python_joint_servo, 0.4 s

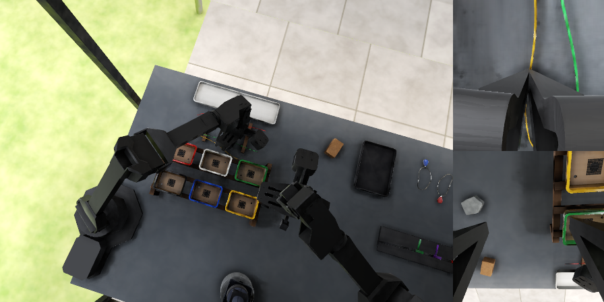R joints 65 42 26 -3 114 59, 289 -9 1021, 3 -6 -100, -7 100 -6, 66. L joints 33 43 70 13 94 -71, 402 197 812, -49 5 -87, 85 -19 -49, 0. Camera 230 131 1697, 18 6 -98, 37 -93 1
right.servo_j([1.131, 0.732, 0.451, -0.059, 1.998, 1.034])
right.gripper.move(0.066)
left.servo_j([0.572, 0.750, 1.221, 0.222, 1.634, -1.242])
left.gripper.move(0.000)

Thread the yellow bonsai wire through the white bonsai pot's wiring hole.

left.servo_j([0.564, 0.769, 1.103, 0.218, 1.736, -1.245])
